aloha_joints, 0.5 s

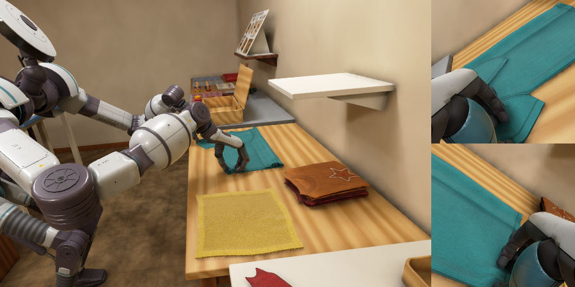R joints 103 42 -68 99 44 -76 55, 859 -158 20, 1 0 -100, 100 0 1, 24, tips 22 38 152, 30 81 154, 6 82 154. L joints 76 33 -34 115 29 -97 42, 759 148 21, 0 -1 -100, -100 0 0, 29, tips 22 -35 152, 30 -83 153, 6 -86 153. Torso joints 288. Base. Camera 763 -1008 493, 5 92 -40, 99 -8 -7
[1.324, 0.571, -0.602, 2.013, 0.505, -1.690, 0.735, 0.24, 0.022, -0.035, 0.152, 0.030, -0.083, 0.153, 0.006, -0.086, 0.153, 1.805, 0.733, -1.192, 1.735, 0.775, -1.330, 0.953, 0.20, 0.022, 0.038, 0.152, 0.030, 0.081, 0.154, 0.006, 0.082, 0.154, 0.288, 0.000, 0.000, 0.000]

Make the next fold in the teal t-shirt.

[1.324, 0.567, -0.606, 1.996, 0.500, -1.677, 0.730, 0.00, 0.024, -0.057, 0.147, 0.030, -0.067, 0.150, 0.006, -0.074, 0.152, 1.804, 0.724, -1.193, 1.715, 0.780, -1.326, 0.943, 0.00, 0.024, 0.057, 0.147, 0.030, 0.067, 0.150, 0.006, 0.072, 0.152, 0.288, 0.000, 0.000, 0.000]
